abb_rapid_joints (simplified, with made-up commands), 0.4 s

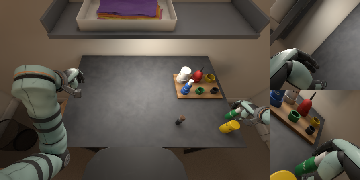R joints 54 103 -104 116 -4 -27 128, 343 -480 62, 1 3 -100, 98 -18 0, 45, tips 13 11 104, 18 68 105, 4 68 105. L joints 19 8 0 144 69 -153 75, 396 213 220, 7 0 -100, -100 1 -7, 29, tips 13 -19 104, 18 -60 105, 3 -60 105. Torso joints 253. Base. Head 0 52. Camera 125 -2 625, 53 0 -85, 0 -100 0
T_ROB_R: MoveAbsJ [53.9,102.9,-104.0,116.1,-3.5,-26.6,127.6], v10, fine, tool0;
T_ROB_R: g_MoveTo 44.7;
T_ROB_R: Set_thumb [12.9,10.6,104.3];
T_ROB_R: Set_index [17.6,67.7,105.0];
T_ROB_R: Set_middle [3.9,67.9,105.3];
T_ROB_L: MoveAbsJ [19.4,8.1,-0.2,143.7,69.1,-153.4,74.8], v10, fine, tool0;
T_ROB_L: g_MoveTo 28.7;
T_ROB_L: Set_thumb [13.0,-18.7,103.9];
T_ROB_L: Set_index [18.0,-60.0,105.1];
T_ROB_L: Set_middle [3.1,-59.9,105.1];
Set_torso [253.5];
Set_base [0.0,0.0,0.0];
Set_head [0.0,51.7];

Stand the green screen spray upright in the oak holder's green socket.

T_ROB_R: MoveAbsJ [54.0,103.0,-104.1,116.2,-3.4,-26.7,127.5], v10, fine, tool0;
T_ROB_R: g_MoveTo 33.7;
T_ROB_R: Set_thumb [12.9,15.5,104.3];
T_ROB_R: Set_index [17.6,62.7,105.0];
T_ROB_R: Set_middle [3.9,61.9,105.3];
T_ROB_L: g_MoveTo 28.8;
T_ROB_L: Set_thumb [13.2,-18.6,103.9];
T_ROB_L: Set_index [18.0,-60.1,105.0];
T_ROB_L: Set_middle [3.2,-59.7,105.2];
Set_base [-0.1,0.0,0.0];
